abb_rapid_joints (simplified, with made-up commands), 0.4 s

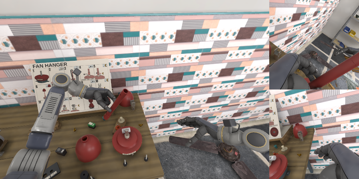R joints 92 71 -98 108 107 -39 17, 449 -217 902, 1 76 -65, 100 -1 0, 96, tips 15 -12 123, 21 106 124, 4 106 125, -13 107 122, -28 104 102. L joints 28 58 -31 65 92 -100 13, 517 101 990, -60 -63 -49, -78 61 16, 16, tips 15 -28 125, 24 -59 125, 6 -60 125, -10 -43 56, -22 -42 50. Torso joints 501. Base. Head 0 36. Camera 121 0 1378, 81 0 -59, 0 -100 0
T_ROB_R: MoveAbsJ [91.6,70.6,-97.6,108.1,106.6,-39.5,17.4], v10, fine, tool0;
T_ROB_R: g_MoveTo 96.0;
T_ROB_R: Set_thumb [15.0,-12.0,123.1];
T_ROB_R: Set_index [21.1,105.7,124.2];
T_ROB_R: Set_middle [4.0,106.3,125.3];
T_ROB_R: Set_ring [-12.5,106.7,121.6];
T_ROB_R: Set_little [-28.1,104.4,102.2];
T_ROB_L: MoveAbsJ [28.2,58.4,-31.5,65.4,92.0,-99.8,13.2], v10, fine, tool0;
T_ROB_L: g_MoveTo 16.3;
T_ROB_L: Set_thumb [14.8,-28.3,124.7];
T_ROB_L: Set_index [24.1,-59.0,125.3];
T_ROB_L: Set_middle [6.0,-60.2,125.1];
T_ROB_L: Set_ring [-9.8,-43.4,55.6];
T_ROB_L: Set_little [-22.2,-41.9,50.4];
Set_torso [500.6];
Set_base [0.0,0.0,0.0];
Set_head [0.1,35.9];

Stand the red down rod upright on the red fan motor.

T_ROB_R: MoveAbsJ [80.7,48.1,-98.8,96.8,111.5,-32.5,9.1], v300, fine, tool0;
T_ROB_R: Set_thumb [14.9,-12.0,123.1];
T_ROB_L: MoveAbsJ [18.4,53.7,-28.1,58.8,103.7,-102.5,9.8], v200, fine, tool0;
T_ROB_L: g_MoveTo 1.3;
T_ROB_L: Set_thumb [19.5,-53.2,116.7];
T_ROB_L: Set_index [21.6,-46.0,120.3];
T_ROB_L: Set_middle [5.6,-51.9,121.7];
T_ROB_L: Set_ring [-9.9,-43.6,55.4];
T_ROB_L: Set_little [-21.9,-41.9,50.3];
Set_torso [501.5];
Set_base [-0.2,-0.1,0.0];
